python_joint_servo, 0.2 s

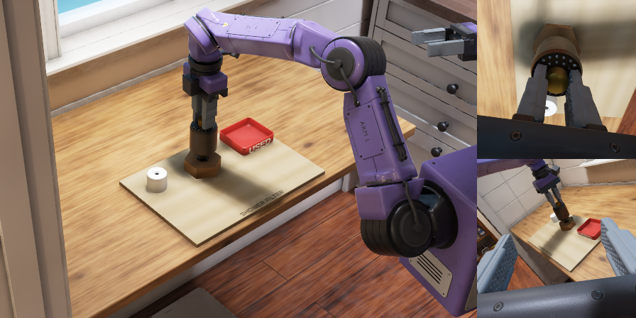R joints 151 77 47 129 -2 -29 141, 447 -103 289, 35 93 -10, 89 -36 -26, 94. L joints 142 -5 -27 73 47 -90 100, 574 360 145, 0 0 -100, -99 -15 0, 24. Torso joints 626. Base. Camera -666 1014 1095, 69 -41 -60, -48 -88 5
right.servo_j([2.629, 1.346, 0.823, 2.243, -0.030, -0.502, 2.462])
right.gripper.move(0.094)
left.servo_j([2.479, -0.094, -0.471, 1.267, 0.828, -1.564, 1.750])
left.gripper.move(0.024)
torso.move(0.626)
base.move(0.000, 0.000, 0.000)

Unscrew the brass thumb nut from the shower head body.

right.servo_j([2.630, 1.349, 0.821, 2.244, -0.032, -0.503, 2.464])
left.servo_j([2.452, -0.151, -0.551, 1.270, 0.932, -1.589, 2.338])
left.gripper.move(0.013)
